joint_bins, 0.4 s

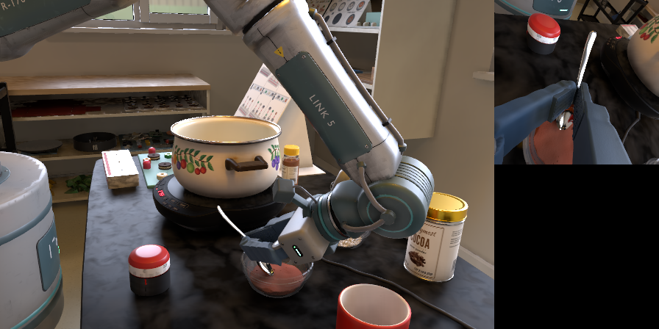R joints 30 64 77 20 93 -1, 473 -161 72, -48 68 -55, 70 68 23, 4. Torso joints 145. Base. Camera 284 -710 397, 29 90 -32, 95 -30 2

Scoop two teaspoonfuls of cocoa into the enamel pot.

128 121 138 128 97 116 0 128 128 128 128
